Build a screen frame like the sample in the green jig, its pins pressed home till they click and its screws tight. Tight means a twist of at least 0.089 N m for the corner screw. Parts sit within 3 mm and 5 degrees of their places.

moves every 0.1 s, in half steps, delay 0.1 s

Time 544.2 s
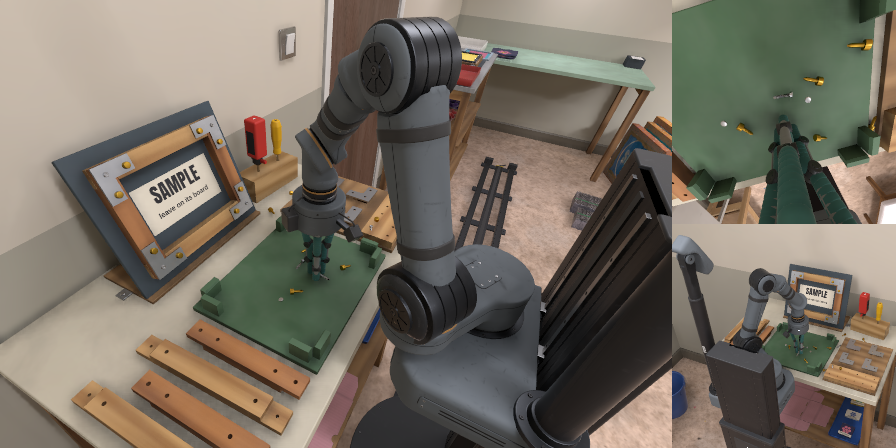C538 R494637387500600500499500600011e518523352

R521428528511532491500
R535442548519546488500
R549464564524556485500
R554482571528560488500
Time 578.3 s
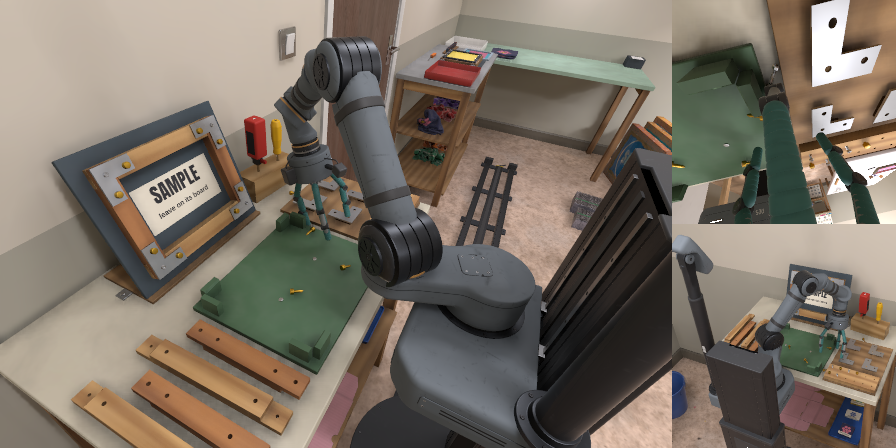C538 R499639429529595486497516599110e503536397

R472500516
R469500515500500500500
R468502516
R469502513
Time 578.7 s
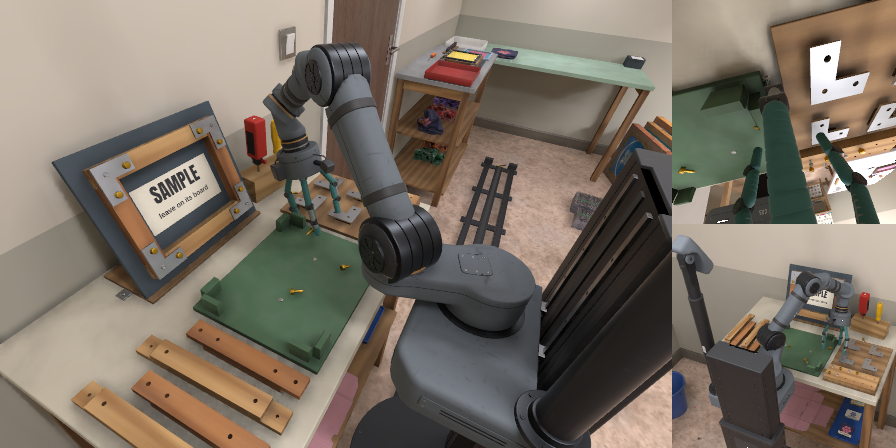C538 R493639433529595485498516599109e500539400

R469500513
R469500513
R469500515
R469502515
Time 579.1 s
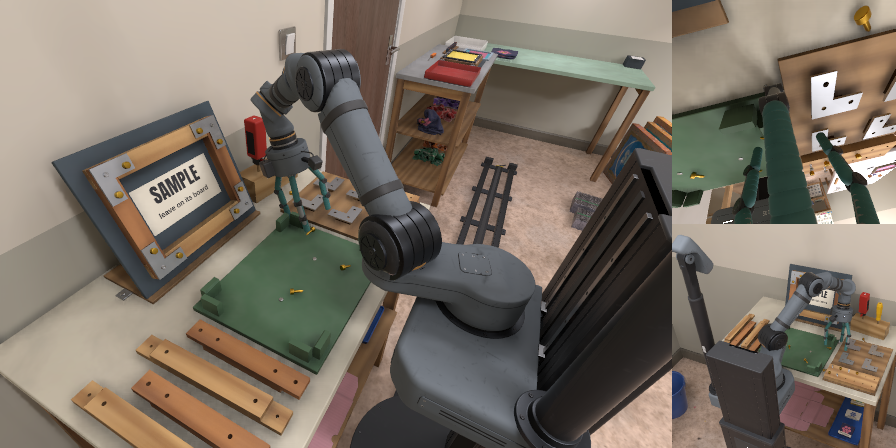C538 R486639436529595486498516599110e496543403

R472502516
R474500515
R480500510
R492498506500500500460
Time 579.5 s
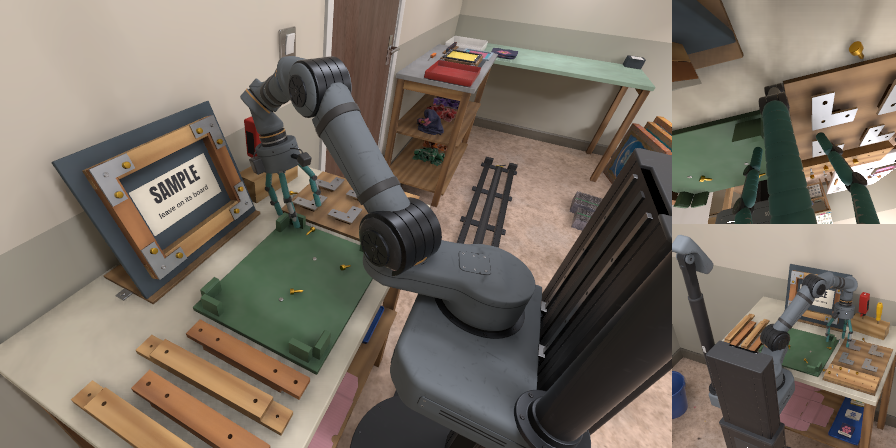C538 R480639439529595485498516599109e493547406

R500486500500500500460
R504472498501500502460
R502460499503502503460
R497456503507506506460
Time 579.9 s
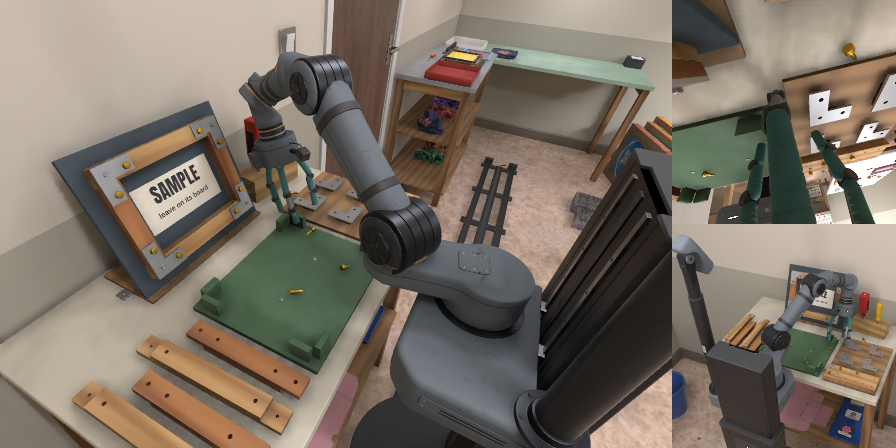C538 R480635439528595486498515599089e493546406

R482464510511510511460
R470478517512514514460
R464490522515518515460
R462500523515518515464
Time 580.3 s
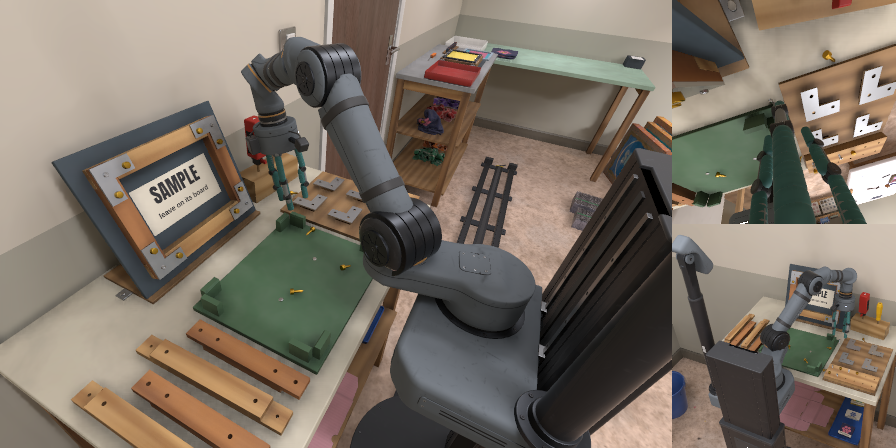C538 R475628442519598492506507600053e496541403

R462502523514518518500
R462502523515518520500e504502483
R463502524515518520500
R462504523512516519500
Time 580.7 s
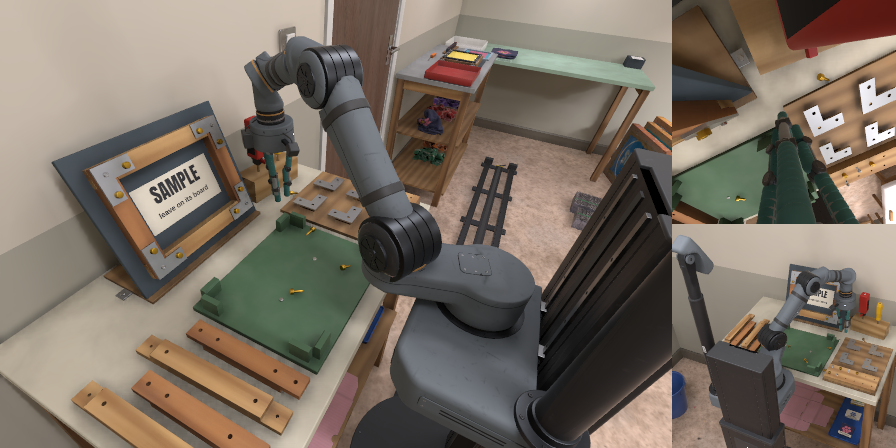C538 R467628447505600501520498598022e497541400

R465510521511514517500
R469518519511514517500
R480526510508512514500
R493530503506508508500
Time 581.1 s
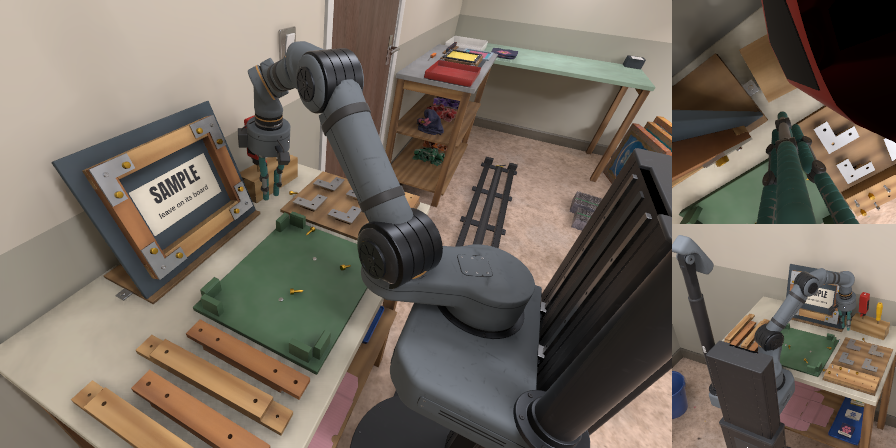C538 R460631451493599509531493595022e497541398

R498524501
R500512500501500502500
R500506500
R500504500
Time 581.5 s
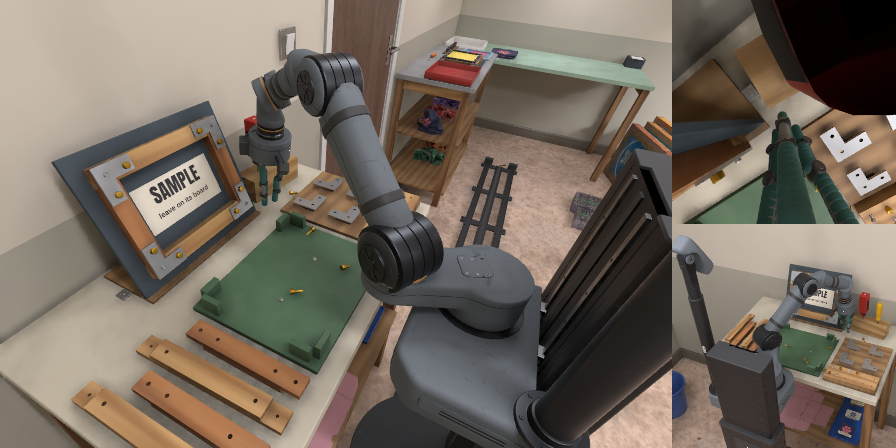C538 R459635451490599511533493594021e497543397

hold
R500500500
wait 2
R507500491498486496495
R515500483498472494500
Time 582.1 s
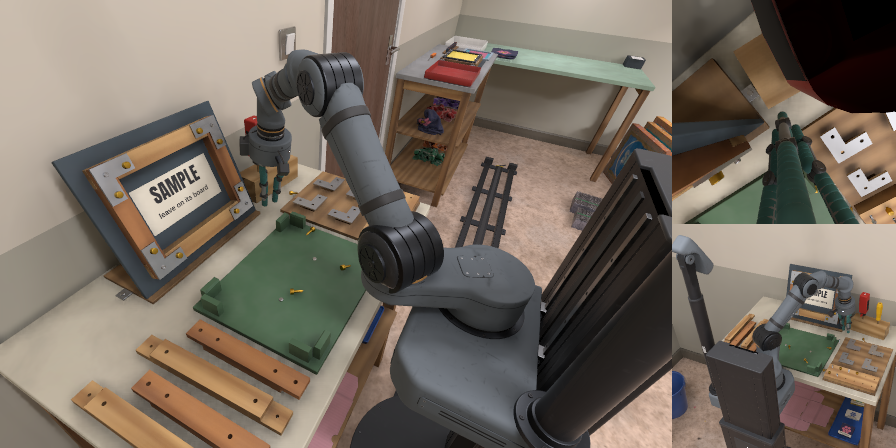C538 R459636451490599511533493594022e497543397

R516500480497468493500
R515500483496466491500
R514500481496464491500
R514502481494466492500
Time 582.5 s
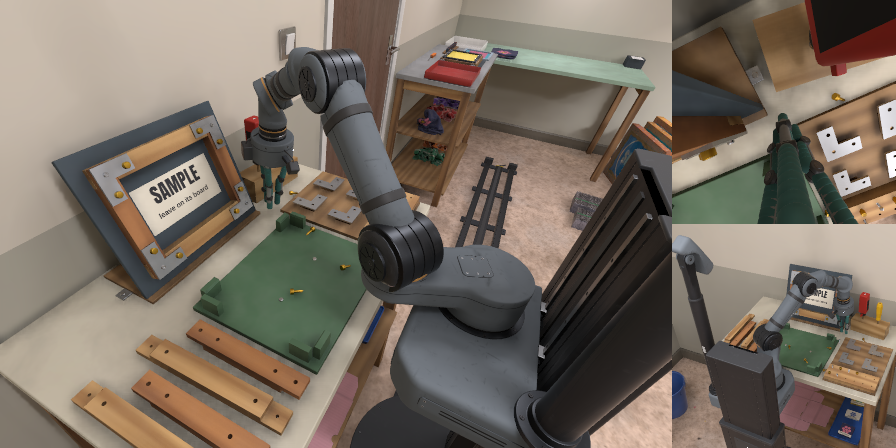C538 R462636447494600507510493599017e498541397

R515500483494466492500
R515500483495466493500
R515504479494470496500
R515506479494476496500
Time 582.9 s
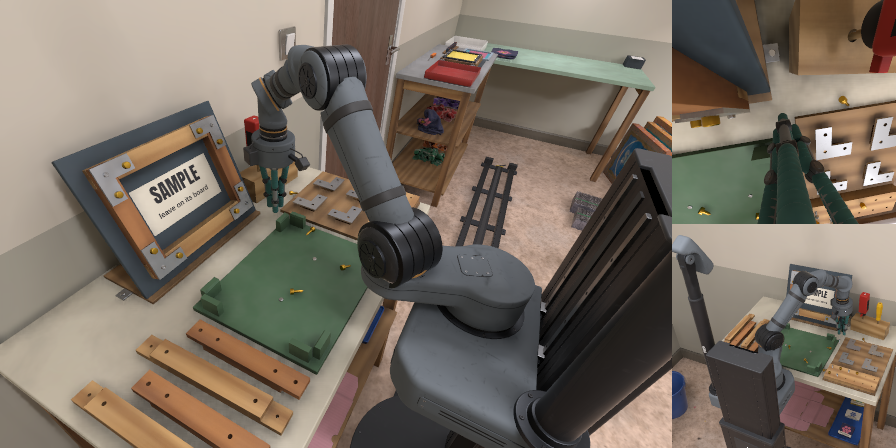C538 R465636444498600503483497598017e498540397

R510506487497486497500
R505504496
hold
hold
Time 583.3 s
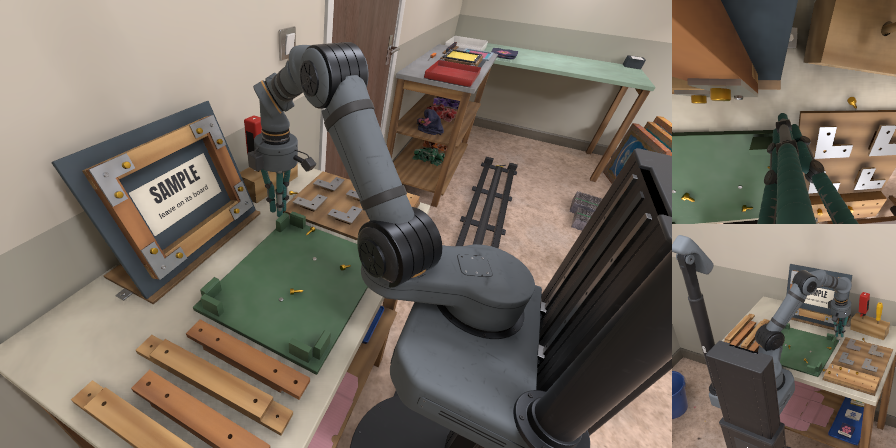C538 R468637441500600500471500596017e498539397

hold
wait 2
R500504500
R498510501
R498516501
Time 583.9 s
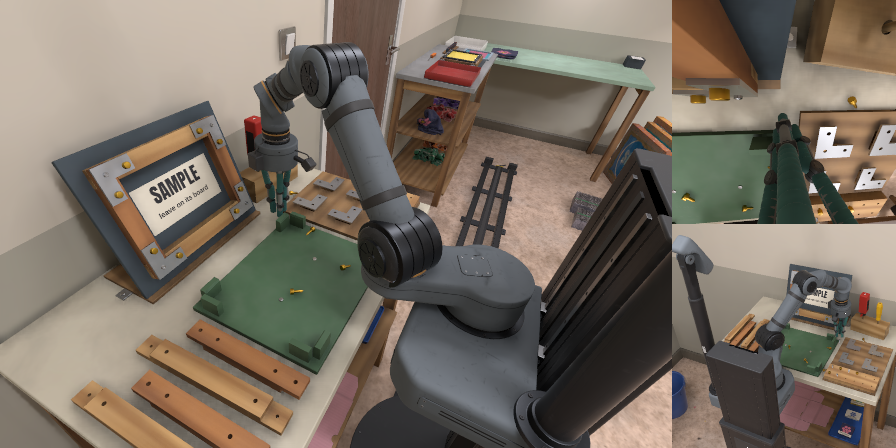C538 R468637441500600500471500596017e498539397

R500520500
R502518499
R501514502
R502510504
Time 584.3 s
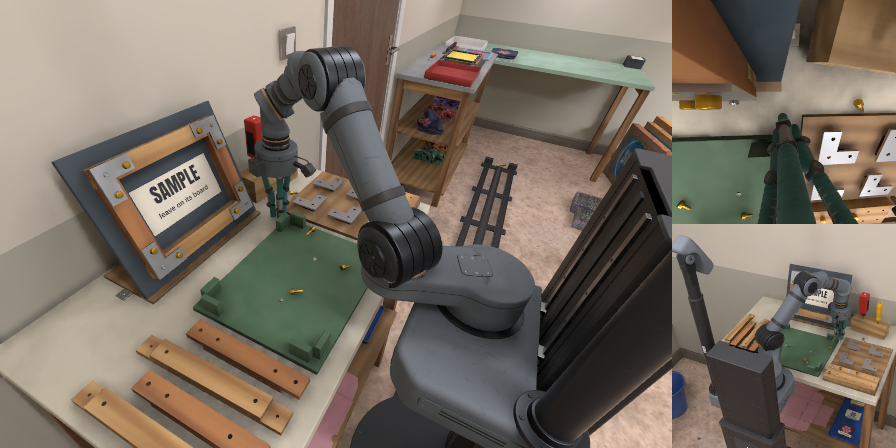C538 R468641441500600500471500596016e497541398

R503504503
R505500502
R506500504
hold
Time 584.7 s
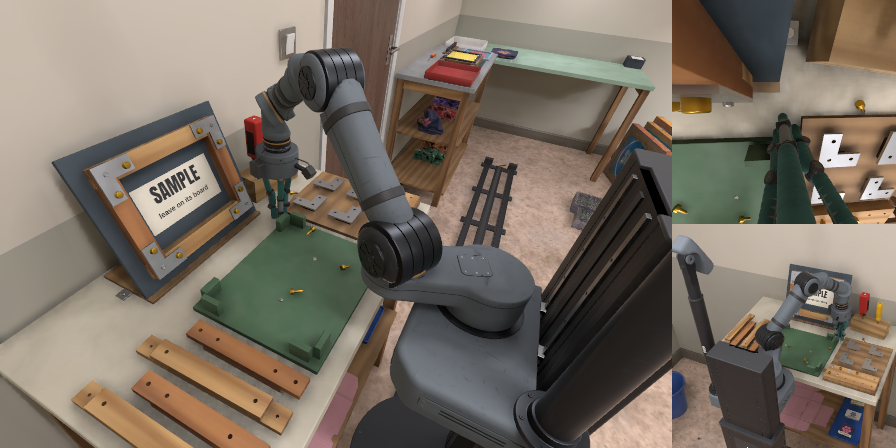C538 R468643441500600500471500596017e497541398

R503500501
hold
R500500500500500500493
hold
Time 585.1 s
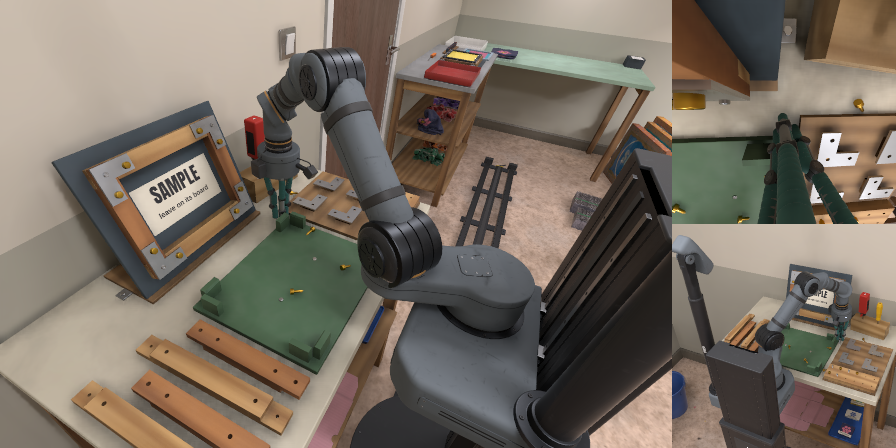C538 R469643441500600500471500596016e498541398

hold
hold
hold
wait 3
R500480500
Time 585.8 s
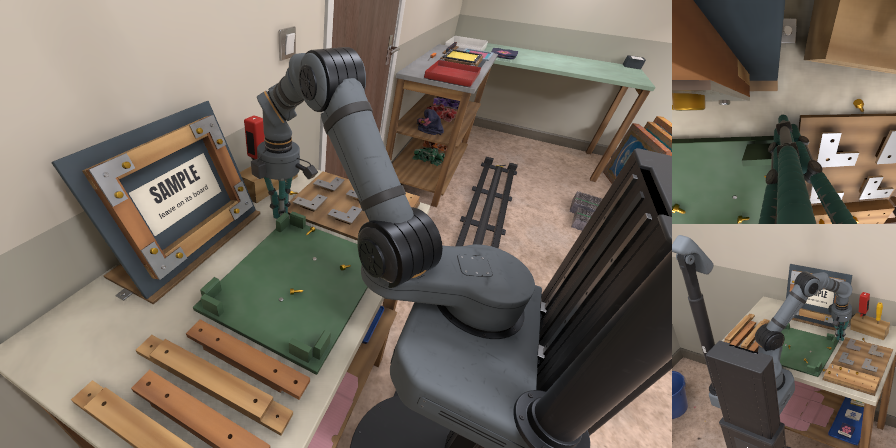C538 R469643441500600500472500596011e498541398

R503456501502502499500
R515432505507516497500
R530420509513532495500
R558430515520546492500
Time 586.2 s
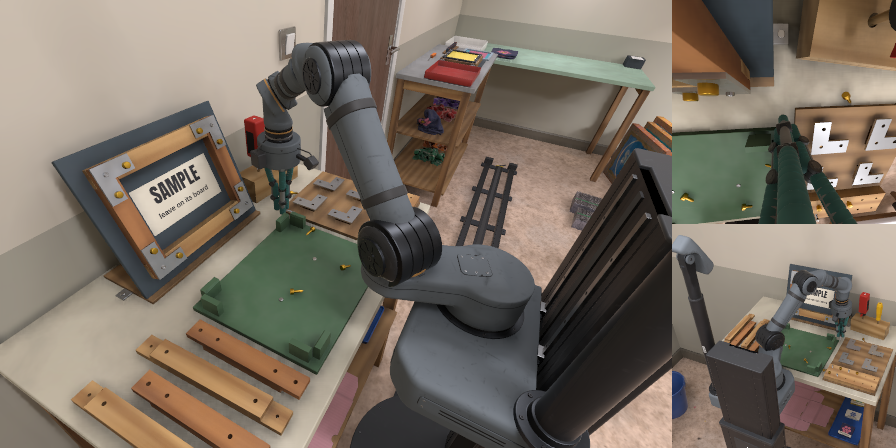C538 R470634442500600503477497597011e500537395

R585452523525556492500e532474447
R595476525529560497500
R595492525532560498500
R591498527532560499500
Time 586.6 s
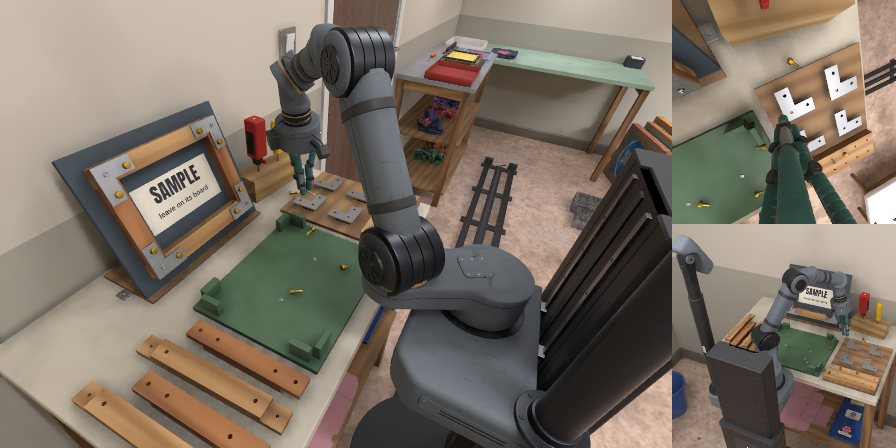C538 R487622447508598519516480597011e507530384

R589500526534560503500
R588500524535558507500
R588500524538556508500
R588500524539554510500
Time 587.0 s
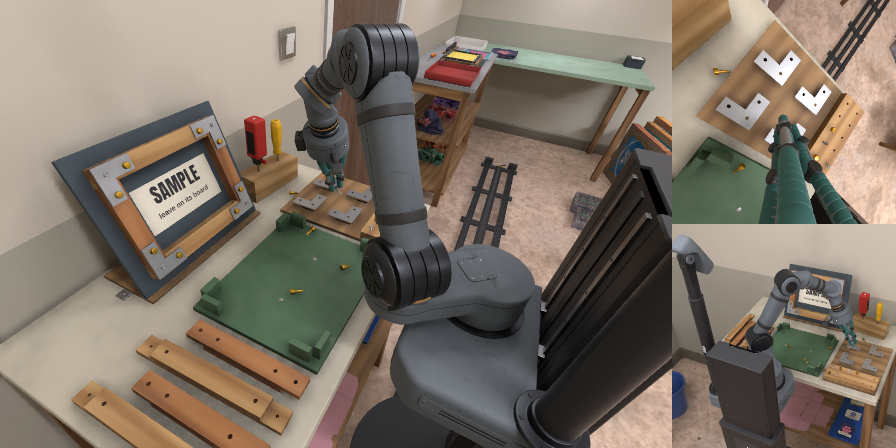C538 R506622452518591537556459572011e513528376

R588500524538552514500
R593500526540550518500
R597502524543548519500
R597504524541544520500
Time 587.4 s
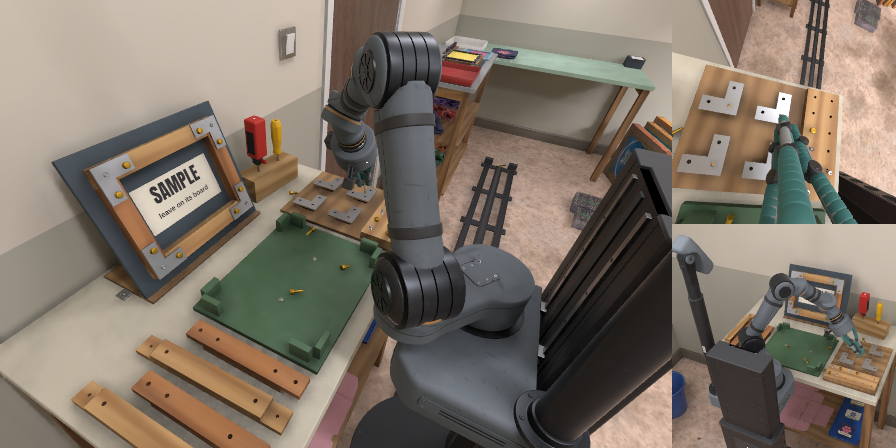C538 R526621458527580554582452530011e520530371

R593510524536538519500
R569522519527526513500
R543528510516516508500e522528510
R519524503508508503500e506516510
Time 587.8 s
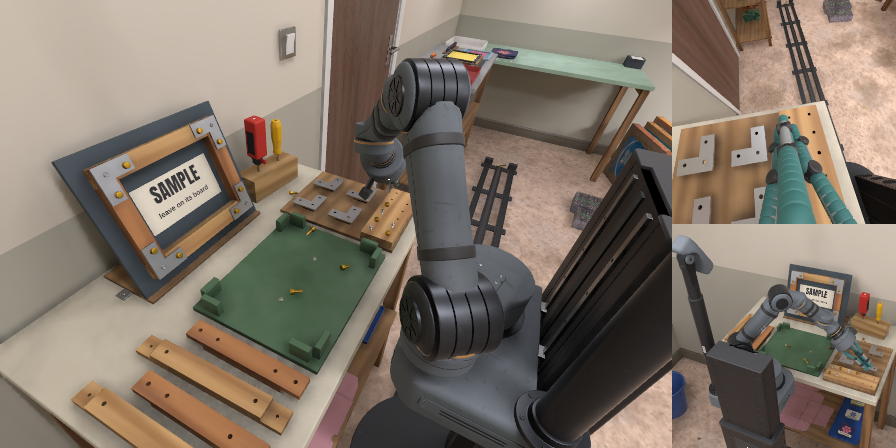C538 R545623463533568565592461494011e530537369

R504520500e499510509
R500510500e496502506
R500504500500500500500e498502505
Re499500503
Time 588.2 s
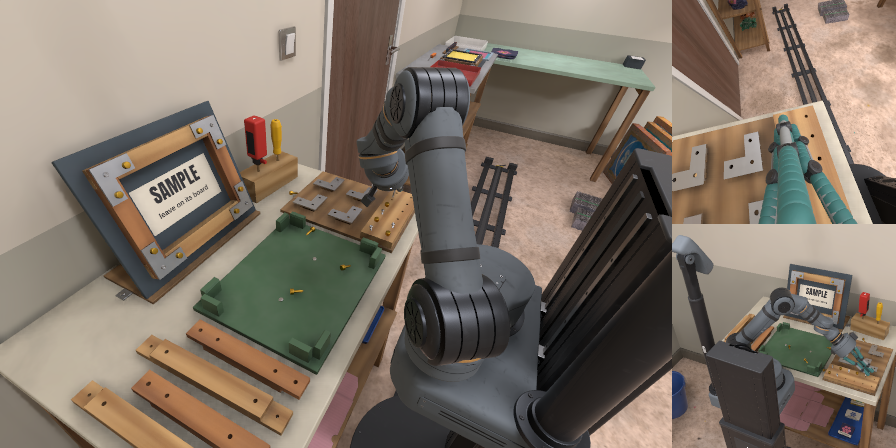C538 R548627463534566567592463490011e531539371

R500502500
hold
hold
hold
